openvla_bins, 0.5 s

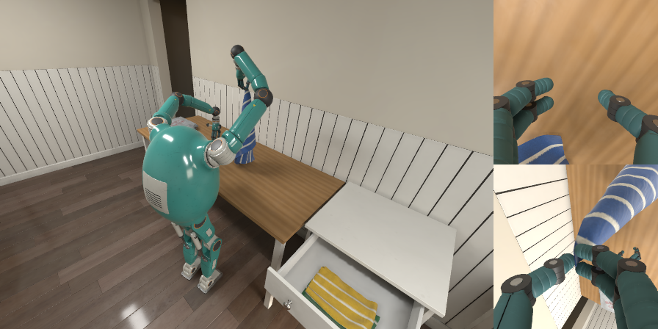R -2 -481 1272, 19 42 89, -65 74 -20, 0, tips 0 -9 145, 12 7 146, -12 7 146. L -247 -208 1697, -3 85 53, 31 -50 81, 49, tips 0 34 145, 12 -32 147, -12 -33 147. Base. Camera 1666, 5 -85 -52

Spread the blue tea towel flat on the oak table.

138 109 110 143 136 119 0 128 128 128 128 128 128 128 128 128 128 128 128 128 128 128 100 128 128 128 128 128 128 128 128 128 128 128 128
